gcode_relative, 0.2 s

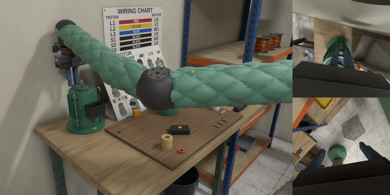R 686 -276 1133, 0 0 -100, 0 -100 0, 110. L 689 978 974, 0 0 -100, 48 -88 0, 15. Base. Camera -301 958 1296, 89 -27 -38, -29 -96 0

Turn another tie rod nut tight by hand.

T1 G91 G1 X0.4 Y0.1 Z-0.2
T2 G91 G1 X-1.2 Y1.7 Z0.2 A0.0 B0.0 C21.7 S15.4
